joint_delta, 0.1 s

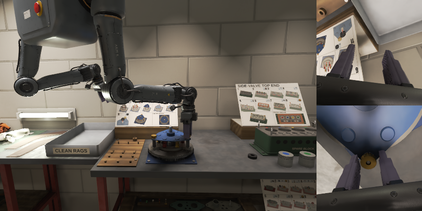R joints -3 -1 19 91 14 -88 49, 386 -385 116, -1 -1 -100, 99 15 -1, 37. L joints -17 11 -20 128 36 -89 -21, 366 198 259, 32 -5 -95, 14 99 0, 52. Torso joints 671. Base. Camera -397 -722 419, 82 54 -18, 55 -84 -2

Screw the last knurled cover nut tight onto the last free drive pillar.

R496501523504380501343500 B500500500
